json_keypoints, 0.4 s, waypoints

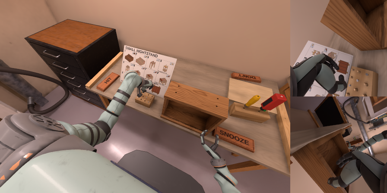R 428 -174 820, 96 2 28, -3 100 2, 42, tips 13 12 105, 17 67 106, 3 67 106. L 525 256 863, 12 13 -98, -86 52 -3, 10, tips 15 -24 90, 15 -56 91, 5 -36 63. Base. Head 27 50. Camera 89 35 1440, 53 29 -80, 45 -89 -3
{"right": {"points": [313.3, -176.0, 786.1, 429.2, -205.0, 819.1, 427.6, -142.7, 820.5], "thumb": [12.8, 11.8, 104.5], "index": [17.4, 66.6, 105.7], "middle": [3.1, 66.9, 105.6]}, "left": {"points": [511.0, 240.1, 980.7, 512.2, 263.7, 862.1, 537.6, 248.3, 863.0], "thumb": [14.7, -23.7, 90.1], "index": [14.6, -55.5, 91.2], "middle": [5.1, -36.5, 62.6]}, "base": [0.0, 0.0, 0.000], "head": [0.471, 0.872]}

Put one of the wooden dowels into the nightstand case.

{"right": {"points": [313.3, -175.6, 786.2, 429.2, -204.7, 819.3, 427.6, -142.2, 820.7], "thumb": [12.9, 11.5, 104.6], "index": [17.4, 66.5, 105.7], "middle": [3.1, 67.6, 105.5]}, "left": {"points": [502.8, 266.7, 922.4, 489.4, 272.7, 802.4, 516.5, 260.3, 802.4], "thumb": [14.6, -23.6, 90.0], "index": [14.6, -55.6, 91.3], "middle": [5.0, -36.5, 62.8]}, "base": [-0.2, -0.1, 0.000], "head": [0.470, 0.871]}
